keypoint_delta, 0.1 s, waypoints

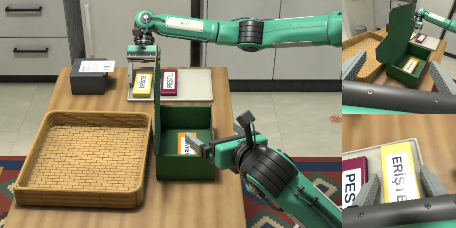R -107 968 1587, -3 69 -73, -100 0 5, 72. L 84 719 958, -45 20 87, 89 9 44, 110. Base. Camera 999, -1 57 82, 100 1 0

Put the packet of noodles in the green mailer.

R499502500502499500502500498 L499500500500500500500500500 B500499501
